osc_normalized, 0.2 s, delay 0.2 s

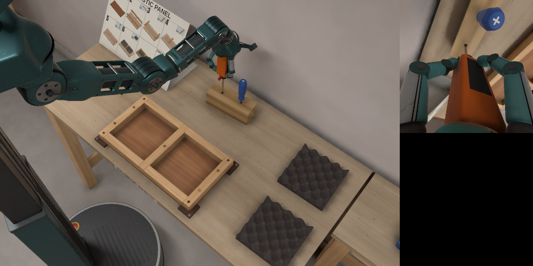R 677 110 205, -3 -3 -100, -92 -38 4, 39, tips 0 -23 150, 25 15 152, -26 15 151. Base. Camera 101 -745 1351, 26 48 -84, 87 -48 0

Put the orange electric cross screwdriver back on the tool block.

[-0.005, 0.000, -0.115, 0.000, 0.000, 0.000, 0.68, 0.000, 0.000, 0.000, 0.000, 0.000, 0.000, 0.000, 0.000, 0.000, 0.000, 0.000, 0.000]
